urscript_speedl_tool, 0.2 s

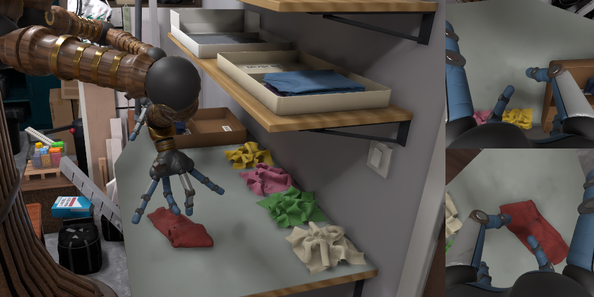R -101 668 1045, 27 89 -37, -52 46 72, 55, tips 0 -37 179, 145 0 159, 0 38 179, -144 0 160. L -236 609 1521, 0 100 -1, -84 0 54, 44, tips 0 31 179, 145 0 159, 0 -32 179, -146 0 157. Camera 1552, 1 41 91, 100 -3 0

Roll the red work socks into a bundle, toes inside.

speedl(in_tool([0.007, -0.034, -0.004, -0.62, 0.06, 0.00]), a=5) # right
rq_move(182) # right
set_thumb([0.000, 0.000, 0.000]) # right
set_index([0.000, 0.000, 0.000]) # right
set_middle([0.000, 0.000, 0.000]) # right
set_ring([0.000, 0.000, 0.000]) # right
speedl(in_tool([0.000, 0.000, 0.000, 0.00, 0.00, 0.00]), a=5) # left
rq_move(198) # left
set_thumb([0.000, 0.000, 0.000]) # left
set_index([0.000, 0.000, 0.000]) # left
set_middle([0.000, 0.000, 0.000]) # left
set_ring([0.000, 0.000, 0.000]) # left
